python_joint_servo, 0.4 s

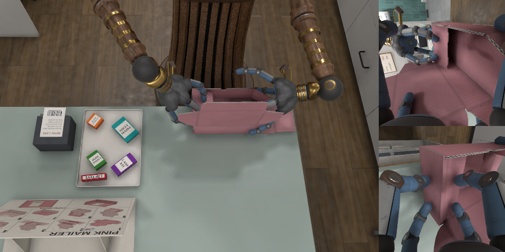R joints -81 -31 55 107 55 -68 -24, 474 -99 907, 8 59 -81, 66 57 48, 67, tips 0 -43 179, 45 1 179, 0 43 179, -43 0 179. L joints -14 -6 25 92 69 -101 -53, 468 78 956, -4 -93 -38, -69 30 -66, 195, tips 0 119 171, 108 0 176, 1 -109 175, -121 -3 170. Torso joints 600. Base. Camera 1035 -171 2040, -40 4 -92, 2 100 4
right.servo_j([-1.415, -0.533, 0.967, 1.876, 0.964, -1.192, -0.414])
right.gripper.move(0.067)
right.move_thumb(0.000, -0.043, 0.179)
right.move_index(0.045, 0.001, 0.179)
right.move_middle(0.000, 0.043, 0.179)
right.move_ring(-0.043, 0.000, 0.179)
left.servo_j([-0.249, -0.106, 0.437, 1.610, 1.209, -1.760, -0.930])
left.gripper.move(0.195)
left.move_thumb(0.000, 0.119, 0.171)
left.move_index(0.108, 0.000, 0.176)
left.move_middle(0.001, -0.109, 0.175)
left.move_ring(-0.121, -0.003, 0.170)
torso.move(0.600)
base.move(0.000, 0.000, 0.000)

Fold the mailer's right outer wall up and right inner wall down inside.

right.servo_j([-1.541, -0.477, 0.952, 1.928, 0.575, -1.353, -0.146])
right.gripper.move(0.052)
right.move_thumb(0.000, -0.037, 0.177)
right.move_index(0.036, 0.000, 0.176)
right.move_middle(0.000, 0.035, 0.176)
right.move_ring(-0.034, 0.000, 0.176)
left.servo_j([-0.249, -0.105, 0.437, 1.608, 1.211, -1.759, -0.930])
left.move_thumb(0.000, 0.118, 0.173)
left.move_index(0.116, 0.000, 0.175)
left.move_middle(-0.001, -0.119, 0.173)
left.move_ring(-0.119, 0.002, 0.172)
